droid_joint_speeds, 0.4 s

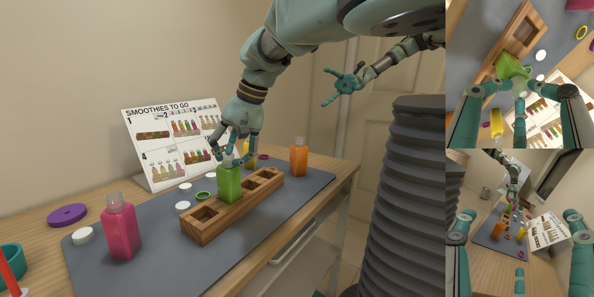R joints -50 114 18 109 10 65 119, 424 -221 289, 15 98 -8, 99 -15 1, 142, tips 0 -82 147, 71 41 147, -71 41 147. L joints 105 73 -109 120 -132 82 94, 483 389 168, 40 4 -92, 35 92 19, 29, tips 0 23 145, 19 -11 145, -20 -11 145. Torso joints 369. Base. Camera 168 748 346, 65 -70 -31, -74 -67 -5

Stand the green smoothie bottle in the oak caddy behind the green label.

[0.00, 0.00, 0.00, 0.00, 0.00, 0.00, 0.00, 0.00, 0.000, 0.000, 0.000, 0.000, 0.000, 0.000, 0.000, 0.000, 0.000, -0.06, -0.01, -0.01, -0.01, -0.03, -0.06, 0.05, 0.90, 0.000, 0.000, 0.000, 0.000, 0.000, 0.000, 0.000, 0.000, 0.000, 0.000, 0.000, 0.000, 0.000]
